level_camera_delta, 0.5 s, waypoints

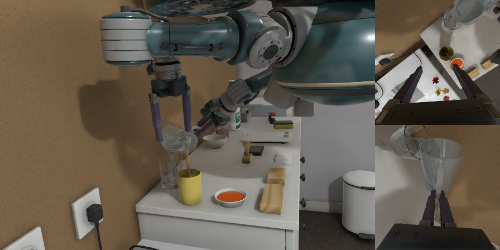R 17 237 990, -53 59 60, -35 -80 48, 10. L -49 175 745, 0 99 11, 78 -7 63, 80. Camera 393, -2 21 98, 100 8 0

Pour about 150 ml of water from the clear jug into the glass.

R498495497507500497490 L500500500
